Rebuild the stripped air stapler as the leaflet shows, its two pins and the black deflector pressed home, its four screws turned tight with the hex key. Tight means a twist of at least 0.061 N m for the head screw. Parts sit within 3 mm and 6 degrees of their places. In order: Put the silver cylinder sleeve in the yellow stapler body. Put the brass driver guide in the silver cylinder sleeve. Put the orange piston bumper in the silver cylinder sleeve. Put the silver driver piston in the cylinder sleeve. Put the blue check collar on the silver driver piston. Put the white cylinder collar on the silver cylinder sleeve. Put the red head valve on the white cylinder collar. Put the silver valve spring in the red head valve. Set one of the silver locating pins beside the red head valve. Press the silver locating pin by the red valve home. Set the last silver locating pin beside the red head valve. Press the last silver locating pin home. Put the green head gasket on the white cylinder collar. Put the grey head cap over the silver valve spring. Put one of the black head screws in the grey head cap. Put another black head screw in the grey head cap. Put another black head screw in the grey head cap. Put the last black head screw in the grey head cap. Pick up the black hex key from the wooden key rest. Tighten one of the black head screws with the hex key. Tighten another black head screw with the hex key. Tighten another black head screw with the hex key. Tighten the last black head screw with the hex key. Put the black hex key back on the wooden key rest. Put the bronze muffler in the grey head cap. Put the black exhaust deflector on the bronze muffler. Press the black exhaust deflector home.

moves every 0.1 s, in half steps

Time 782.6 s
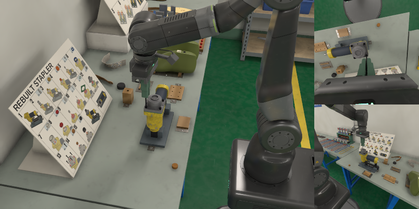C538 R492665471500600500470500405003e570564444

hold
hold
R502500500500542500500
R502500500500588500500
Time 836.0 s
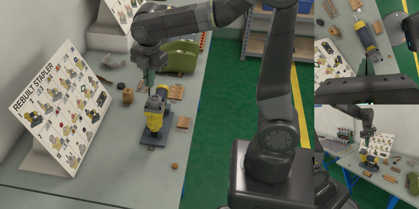C538 R495663482500600500586500449003e570565446

R503478495500428500500
R505480493500408500500
R507482492500398500500
R506484490500394500500
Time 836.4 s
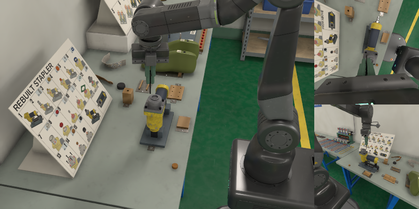C538 R496659481500600500598500518003e573564445

R508486490500394500500
R508490488500394500500
R508492488500394500500
R510492488502394500500
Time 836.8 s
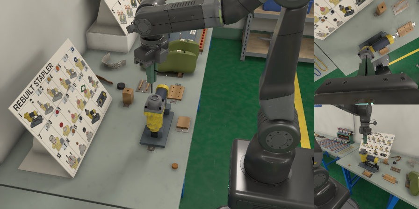C538 R497656478500600500555500584003e576564444

R510494488502392500500
R510496488500392500500
R508496488500394500500
R508498488500394500500
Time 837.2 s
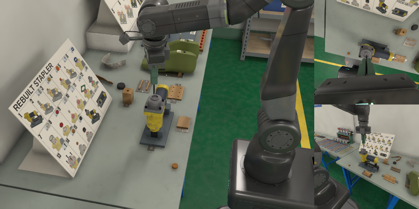C538 R499656476500600500486500599003e579563443

R510500488500392500500
R510500488500392500500
R510500488500394500500
R510502488500394500500
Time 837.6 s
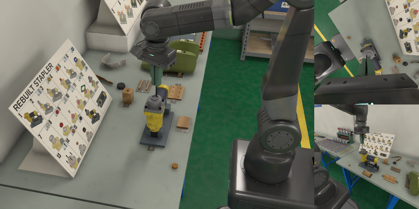C538 R501656473500600500412500548003e581563443

R508504488500394500500
R508506488500394500500
R508508488500392500500
R510510488500392500500
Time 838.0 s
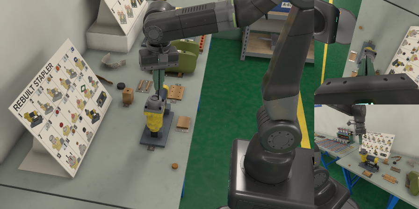C538 R503658470500600500405500469003e583563442

R508512488500394500500
R506514490500396502500
R507516492500400502500
R505516495500420500500
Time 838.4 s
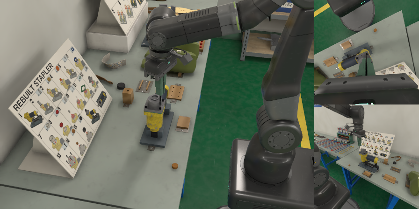C538 R504661468500600500453500412003e584563442

R502514498500444500500
R500512500500470500500
R500508500500490500500
R500506500
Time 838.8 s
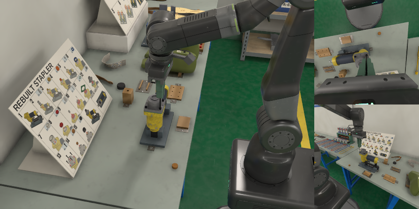C538 R504663468500600500471500404003e582563442

R502506500
R502504500
hold
hold
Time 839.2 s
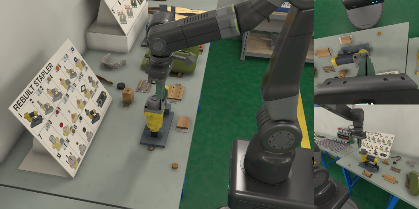C538 R504664468500600500471500404003e582563442

R500500500500544500500
R500500500500590500500
R502500500500606500500
R502500500500608500500
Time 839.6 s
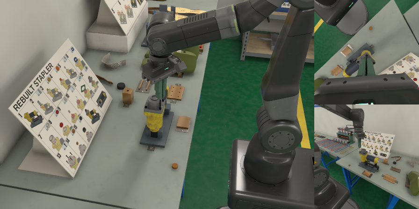C538 R504664468500600500419500441003e582563442

R502500500500608500500
R502500500500608500500
R502500500500606500500
R502500500498606498500
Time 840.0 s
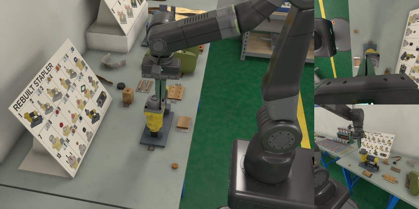C538 R504664468499600500402499519003e582563442

R502500500498608498500
R502500500500608500500
R502500500500608500500
R502500500500608498500
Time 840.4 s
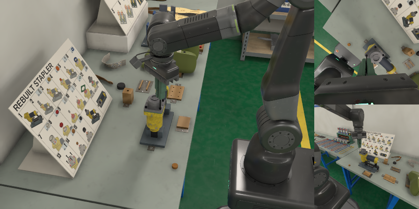C538 R504664468499600500447500585003e582563442

R502500500500608498500
R502500500500608500500
R502500500500608500500
R502500500498606498500
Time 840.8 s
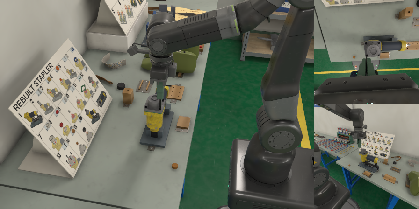C538 R504664468500600500527500596003e582563442

R502500500498606498500
R502500500500608500500
R502500500500608500500
R502500500500608500500
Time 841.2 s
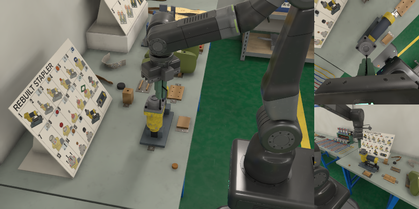C538 R504664468500600500589500546003e582563442

R502500500500608500500
R502500500500608500500
R502500500498608500500
R502500500498606500500
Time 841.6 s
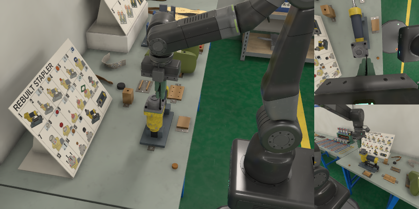C538 R504664468499600500594501466003e582563442

R502500498500606498500
R502498498500600498500
R502492500500554500500
R502486500500500500500
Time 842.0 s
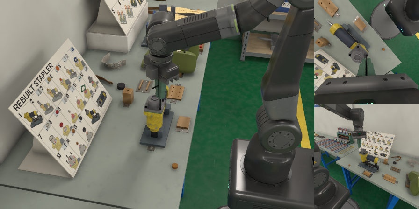C538 R504663468500600500564500423003e582563442

R502490500500448500500
R500496500500412500500
R500498500500398500500
R500500500500394500500
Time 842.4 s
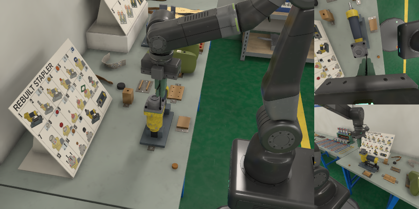C538 R504663468500600500595500468003e583563442

R500500500500394500500
R500500500500394500500
R500500500500394500500
R502500500500394500500
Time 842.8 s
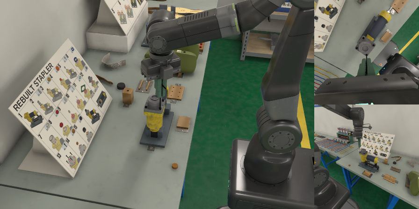C538 R504663468500600500583500556003e583563442

R502500500500394500500
R500498500500394500500
R500498500500394500500
R500500500500394500500
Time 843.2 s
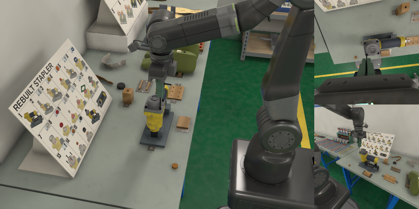C538 R504663468500600500517500599003e583563442

R502500500500394500500
R502500500502394500500
R500500500502394500500
R500500500500394500500
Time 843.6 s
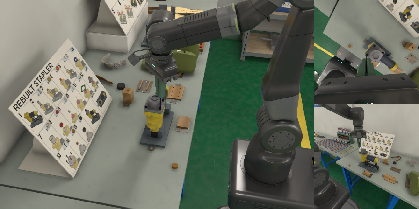C538 R504663468500600500448500586003e582563442

R500500500500394500500
R502498500500394500500
R502498500500394500500
R500500500500394500500
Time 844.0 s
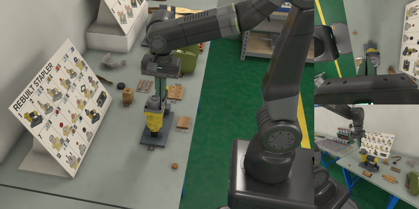C538 R504663468500600500402500521003e582563442

R500500500500394500500
R500500500500394500500
R502500500500394500500
R502500500500394500500
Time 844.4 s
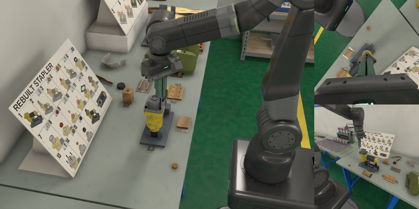C538 R504663468500600500424501436003e582563442

R500500500500394502500
R500500500500402500500
R502502500500438500500
R500504500
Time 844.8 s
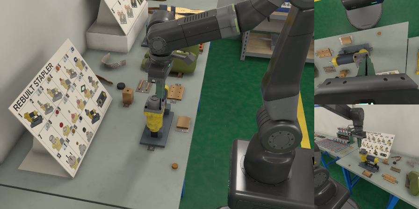C538 R504663468500600500470500405003e582563442

R500506500
R500506500
R502504500500500500500
hold
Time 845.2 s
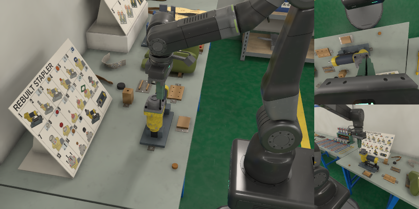C538 R504664468500600500471500404003e582563442

hold
R500500500500546500500
R500500500500592500500
R502500500500606500500
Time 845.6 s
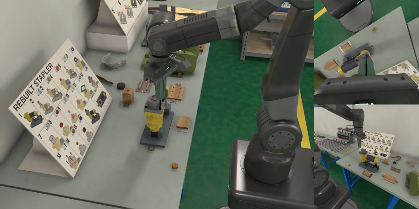C538 R504664468500600500441500420003e582563442

R502500500500606500500
R502500500500606500500
R502500500500608498500
R502500500498608498500
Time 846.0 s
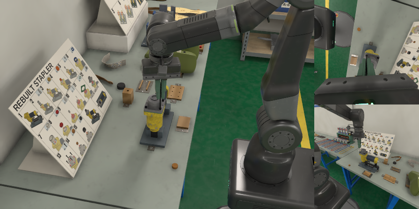C538 R504664468500600500400500499003e582563442

R502500500500608500500
R502500500500608500500
R502500500500606500500
R502500500500606498500
